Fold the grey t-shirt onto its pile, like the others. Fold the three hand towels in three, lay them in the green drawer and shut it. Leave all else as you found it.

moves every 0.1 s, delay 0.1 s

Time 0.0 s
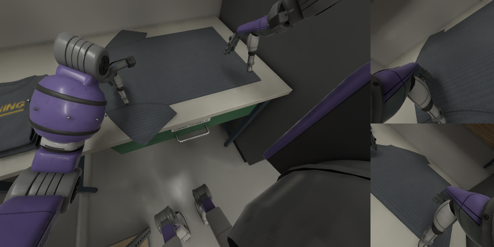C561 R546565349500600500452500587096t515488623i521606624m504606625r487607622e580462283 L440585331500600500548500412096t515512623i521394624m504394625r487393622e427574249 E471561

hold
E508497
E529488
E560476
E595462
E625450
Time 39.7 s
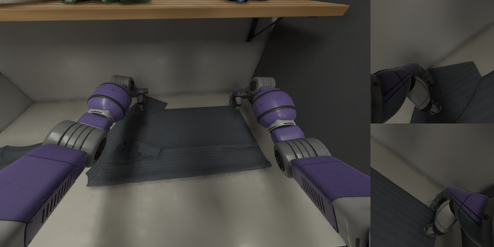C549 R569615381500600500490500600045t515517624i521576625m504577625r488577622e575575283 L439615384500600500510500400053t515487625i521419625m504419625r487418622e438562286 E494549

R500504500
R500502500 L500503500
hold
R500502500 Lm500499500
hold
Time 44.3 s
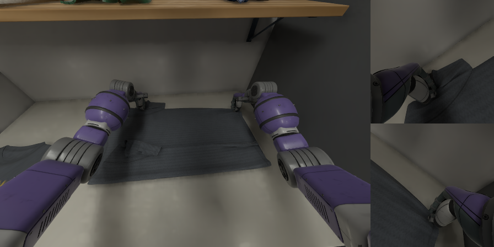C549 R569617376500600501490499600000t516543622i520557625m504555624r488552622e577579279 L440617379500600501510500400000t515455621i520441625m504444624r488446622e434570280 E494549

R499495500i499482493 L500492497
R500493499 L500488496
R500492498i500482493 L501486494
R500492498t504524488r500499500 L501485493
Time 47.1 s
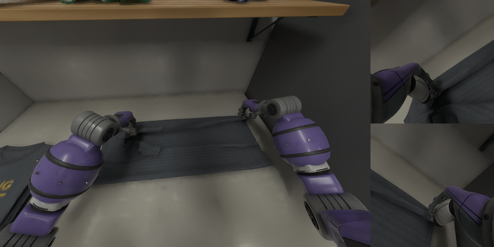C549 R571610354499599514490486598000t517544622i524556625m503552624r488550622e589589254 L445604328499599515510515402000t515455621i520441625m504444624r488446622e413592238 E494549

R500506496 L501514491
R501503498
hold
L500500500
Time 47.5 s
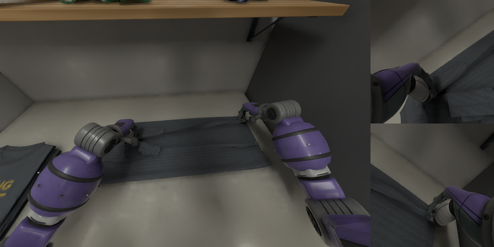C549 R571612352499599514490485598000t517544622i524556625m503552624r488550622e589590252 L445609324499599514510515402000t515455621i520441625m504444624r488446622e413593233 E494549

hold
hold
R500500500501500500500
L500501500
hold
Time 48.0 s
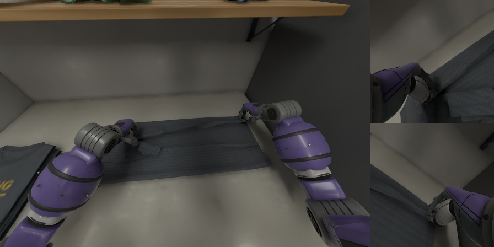C549 R572612352499599515490485598000t517544622i524556625m504552624r488550622e589590251 L445609324499599514510514402000t515455621i520441625m504444624r488446622e413593232 E494549

hold
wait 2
R500501498497500500500 L501501496499500500500
R500501495494500500500 L501501493497500500500
R501501494493500500500 L501501492495500500500
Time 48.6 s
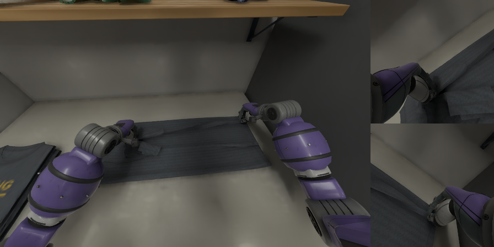C549 R572612351499599513490487599000t517544622i524556625m503552624r488550622e589590251 L445610323499599513510513401000t515455621i520441625m504444624r488446622e413594232 E494549

R501502494493500499500 L501501492495500500500
R501502494493500499500 L501502492495500499500
R500501494493500499500 L500502492496500499500
R500500496 L500501495497500500500
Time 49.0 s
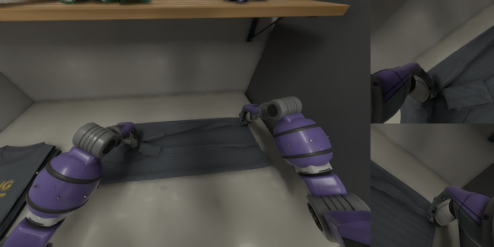C549 R572613348500600503490497599000t517544622i524556625m503552624r488550622e590589253 L446610319500600507510507401000t515455621i520441625m504444624r488446622e413593232 E494549

R500500498498500500500
hold
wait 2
R500501500 L500500500499500500500t503481491i500516494
R500501500499500500500t500517493i496487495m501497499r500502500 L500500500498500499500t502485494i500513496m500503499
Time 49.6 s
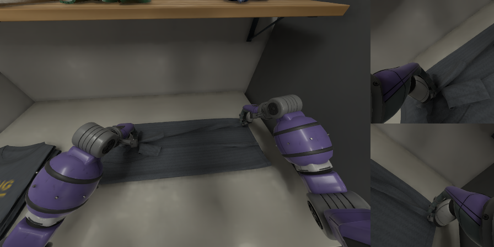C549 R572613347500600500491500600000t517544622i524556625m504552624r488550622e590588254 L446611318499600505510505401000t515455621i520441625m504444624r488446622e412593233 E494549

R500501500498500500500t499502499i497496498m501503500r500507500 L500500500498500499500t501491497i500510497m500502500r500499500
R500500500498500500500t498493502i498501500m500506502 L500500499498500500500t500503501i499503499m500498501r500495500
R500500499498500500500t498486502i499506500m500510502r500511500 L500500499497500500500t500513502i499496500m500494501r500492500
R500500498t499489502i499503500m500506501r500505500 L500500498497500500500t500511502i499499500m500497500r500495500
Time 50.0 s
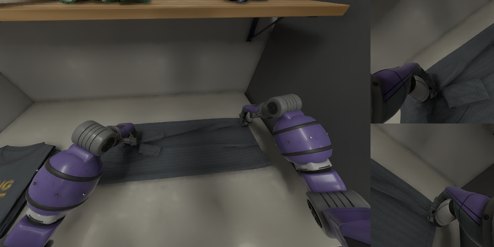C549 R572613347500600498491502600000t516542623i522557625m504555624r488555622e590588255 L446611318500600502510502401000t515455622i521442625m504443625r488445622e413593234 E494549

R500500498498500500500t499489501i499508500m500508500r500508500 L500499498497500500500t500516502i500492501m500493501r500492500
R500500497t500498500i500501500m500501500r500502500 L500499498498500500500t500506501i500498500m500498500r500498500
R500500497498500499500t500495500i500506500m500506500r500507500 L500500498498500500500t500508500i500493500m500493500r500493500
R501501497t500499500i500501500m500501500r500502500 L500501497497500499500t500501500i500499500m500498500r500499500
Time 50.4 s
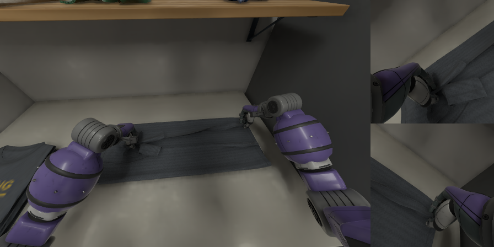C549 R572613346500600496491504599019t515529625i521563625m504564625r488563622e590587256 L446610317500600498510498401018t515470624i521437626m504437625r488436622e413593235 E494549

R501500497498500500500t500494500i500507500m500507500r500507500 L501500496497500499500t500506500i500493500m500493500r500493500
R500500496498500500500t500499500i500502500m500501500r500502500 L501500496497500500500t500502500i500498500m500498500r500498500
R500500496498500500500t500494500i500507500m500506500r500507500 L501500496497500500500t500507500i500493500m500493500r500492500
R500500496t500499500i500501500m500501500r500501500 L500500496t500502500i500499500m500499500r500498500
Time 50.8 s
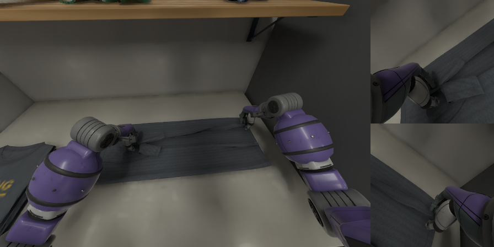C549 R572613345501600493491507599028t515526625i521568626m504568625r488569622e591587256 L446611316501600494510494401028t515475624i521432625m504432625r487431622e413593236 E494549

R501500495498500500500t500493500i500506500m500506500r500506500 L500500496498500500500t500506500i500494500m500494500r500494500
R501500494498500500500t500493500i500506500m500506500r500506500 L500500495497500500500t500505500i500495500m500495500r500495500
R501500492497500500500 L501500493496500500500t500505500
R501500489496500500500 L501500491496500499500
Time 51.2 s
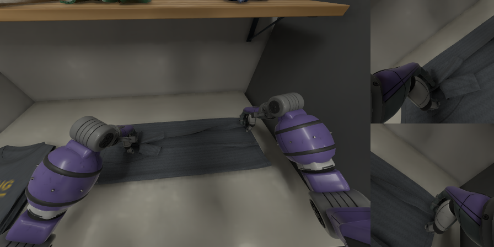C549 R573613343501600491491509599038t514520625i521573626m504573625r488574622e591587255 L446611314501600491510491401038t515480624i521426625m504426625r487426622e413593236 E494549

R501500483496500499500 L501500487496500499500
R502500479496500499500 L501499484496500500500
R503500476495500500500 L502499482495500500500e495498495
R503500475495500500500 L502499482495500500500
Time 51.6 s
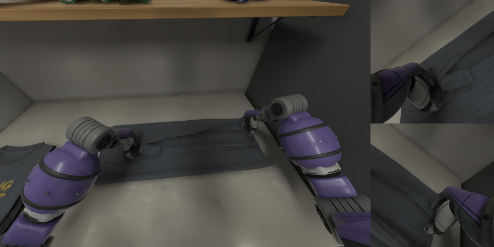C549 R573613336502599486491515598045t514517625i521577626m504576625r488577622e593587252 L447610308502599485510485402043t515482624i521424626m504424625r487423622e412593235 E494549

R502500476496500500500 L502499483496500499500
R502499478496500499500 L501499485496500499500
R502499484495500499500 L501499489495500500500
R501499489 L501498493
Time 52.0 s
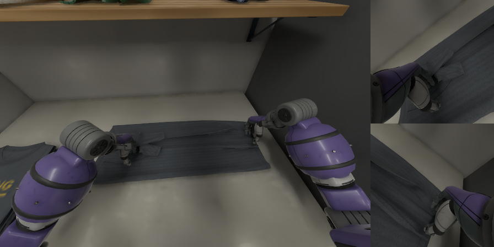C549 R574613326502598480491520598045t514517625i521577626m504577625r488577622e596587246 L447610301502598480510480403043t515482624i521424626m504424625r487423622e411592232 E494549

R500495495502500501500 L500495496502500500500
R499490497507500501500 L498491498508501500500
R498482498510499501500 L496485499511500501500
R497476500511500501500 L495480501511500501500
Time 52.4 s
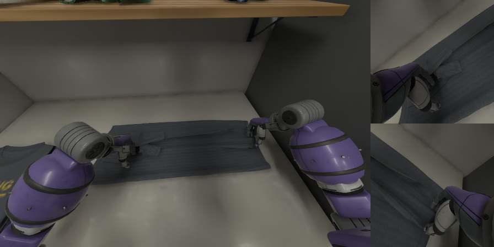C549 R574611323502598482491518598045t514517625i521577626m504577625r488577622e597587243 L447608299502598482510481402043t515482624i521424626m504424625r487423622e410592231 E494549

R497471504512500501500 L494476503512500501500
R497472506511500501500 L493476504511500501500
R498481504507500501500 L496484503507500501500
R499492501
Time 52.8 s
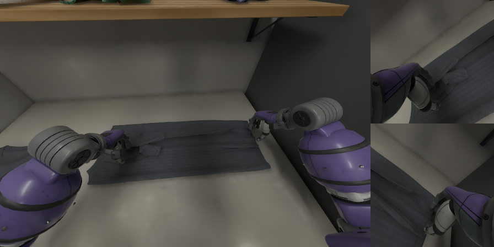C549 R573601325501600498490502599045t514517625i521577626m504577625r488577622e598587240 L445599301500600498510498401043t515482624i521424626m504424625r487423622e407590228 E494549

hold
L500501500
hold
B499504497
B498510491
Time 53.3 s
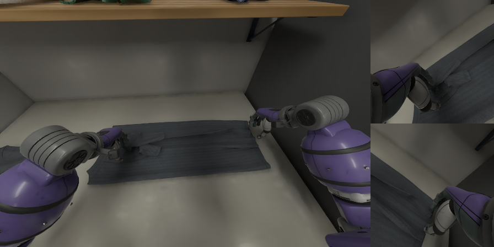C549 R573599325500600500490500600045t514517625i521577626m504577625r488577622e598587240 L445598301500600500510500400043t515482624i521424626m504424625r487423622e407590228 E494549

B497517485
B496524479
B495530475
B495533472
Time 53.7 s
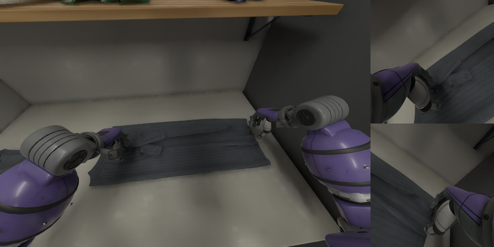C549 R573599325500600500490500600045t514517625i521577626m504577625r488577622e598587240 L444598301500600500510500400043t515482624i521424626m504424625r487423622e406590228 E494549

B495535470
B495536469
B495535470
B495531473
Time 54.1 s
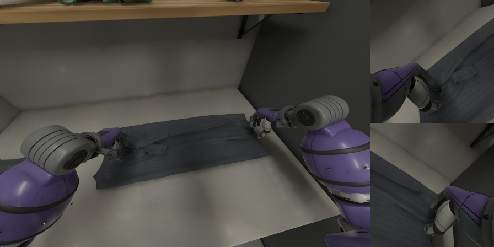C549 R573599325500600500490500600045t514517625i521577626m504577625r488577622e598587240 L444598301500600500510500400043t515482624i521424626m504424625r487423622e406590228 E494549

B496526477
B497520482
B498514488
B499507494
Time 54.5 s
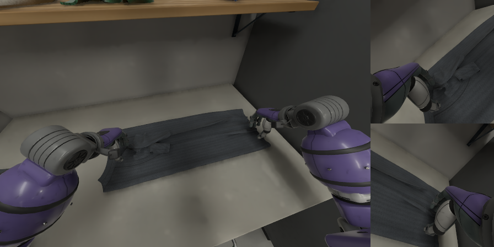C549 R573599325500600500490500600045t514517625i521577626m504577625r488577622e599587241 L445598301500600500510500400043t515482624i521424626m504424625r487423622e407590228 E494549

hold
hold
R485499495500494500500 L494500506500504500500t500501500i500499500m500499500
R467496490500488500500m500501500 L486500511500509500500r500499500
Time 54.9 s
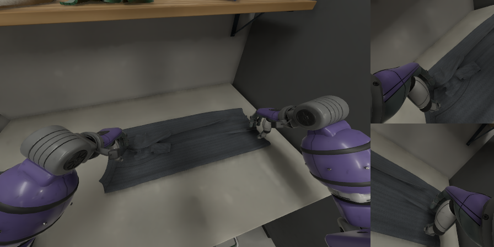C549 R573599325500600500490500600045t514517625i521577626m504577625r488577622e598587240 L444598301500600500510500400043t515482624i521424626m504424625r487423622e406590228 E494549

R459495488500485500500 L481500513500511500500
R459496488500484500500t501499500i500501500r500501500 L483499513500511500500t500501500i500499500
R461497488500484500500 L485499512500511500500
R460497488500484501500 L485499512501511500500t500501500i500499500m500499500r500499500
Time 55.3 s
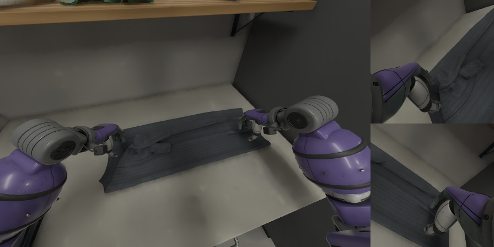C549 R558597321500600500472500596045t515517625i521577626m504577625r488577622e597587243 L439598306500600500496500400045t515483624i521423626m504423625r487422622e402586227 E494549

R460497488499484501500t500499500 L485500512501511500500
R460498488499484500500i500501500m500501500r500501500 L485500512500511500500t500501500i500499500r500499500
R462498489500484500500 L487500512500511500500
R462498489500485501500t500499500e484506513 L487500512500511500500t500501500i500499500m500499500r500499500
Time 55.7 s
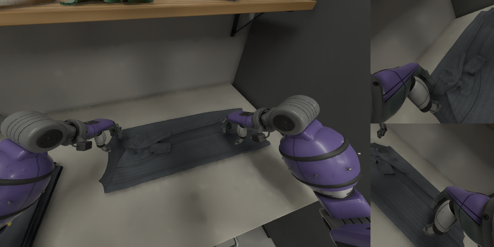C549 R542596316501600500451501587047t515516625i521578626m504578625r487578622e594588248 L433598311500600500480500402047t515484624i521422626m504422625r487422622e397582228 E494549

R462499488500485501500 L488500511500511500500
R461499488500484501500t500499500i500501500m500501500r500501500 L489500511500511500500t500501500i500499500r500499500
R463499489500484500500 L490500510500511500500
R463499489500485500500t500499500 L491500510501511499500t500501500i500499500m500499500r500499500
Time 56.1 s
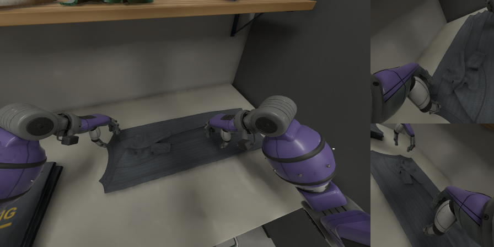C549 R526596311500600500433500574048t515515625i521578626m504578626r487579622e588590253 L428598316500600500465499406048t515485624i521421625m504421625r487421622e395579230 E494549

R463499488499485500500 L492500509501511499500
R463500488499485501500t500499500i500501500m500501500r500501500 L492500509500511500500t500501500i500499500
R463500488500484501500 L493500509500511500500
R463500489500484501500t500499500i500501500 L494500509500511500500t500501500m500499500r500499500
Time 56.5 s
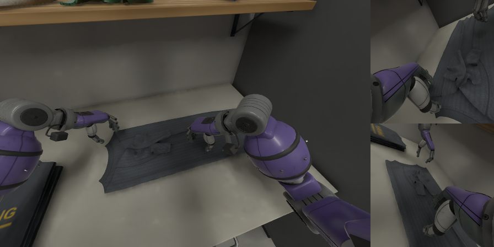C549 R511595306501600500419501558050t515514625i521579626m504579626r487580622e580591260 L424598320500600500450500413050t515486624i521421625m504420625r487420622e394577233 E494549

R464499489500484500500 L496500507500511500500
R464500489500485500500 L497500507500511500500
R464500489500486501500 L497500507500511500500
R465501489500487501500e472503509 L498501507500510500500
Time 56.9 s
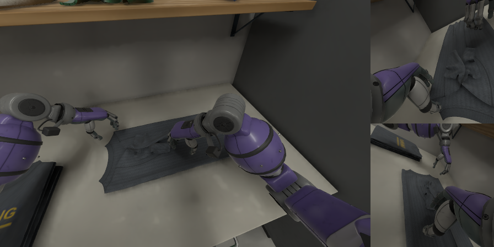C549 R496595302501600500408501539051t515514625i521580626m504580626r487580622e570591267 L422598323500600500437500422051t515486624i521420625m504420625r487419622e394575238 E494549

R466502488500488500500e472502507 L498502507500510500500
R466504488500489500500 L499503506500510500500
R466504488500489500500e479497509 L499503507501510500500
R466506488500488501500e486492515 L499505506500510500500
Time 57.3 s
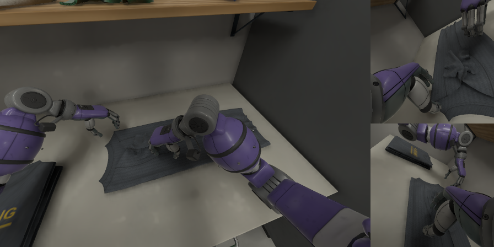C549 R482596297501600500402501522051t515514625i521580626m504580626r487580622e559592270 L421598326500600500426500432051t515486624i521420625m504420625r487419622e395574243 E494549

R467506488500488501500e491486519 L499505506500510500500
R468507488500489501500e487488516 L500505506500509500500
R468508487500489500500e481494509 L501507506500509500500
R468509487500488500500 L501508505500510500500
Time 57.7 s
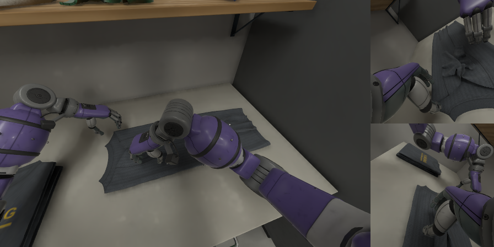C549 R468599292500600500400500505051t515514625i521580626m504580626r487580622e553588277 L421600328500600500418500443051t515486624i521420625m504420625r487419622e396573247 E494549

R468509487500488501500 L502507505500510500500
R469510488499489501500 L503508505500510500500
R469511487499489501500 L503508505500510501500
R469510487500489500500 L503508504500510500500
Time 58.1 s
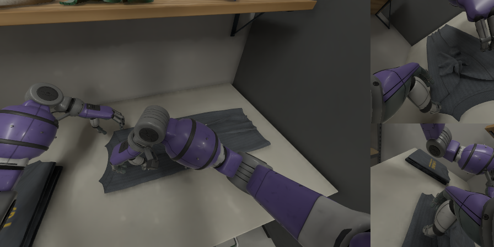C549 R455603287500600500401500488051t515514625i521580626m504580626r487580622e543586278 L422603330500600500410500456051t515486624i521420625m504420625r487419622e399572252 E494549

R469510487501488500500e478490506 L505508504500510500500
R471510488501489501500e482484512 L505508503500509500500
R483507493500493501500e491488509 L504505503
L502502501500502500500
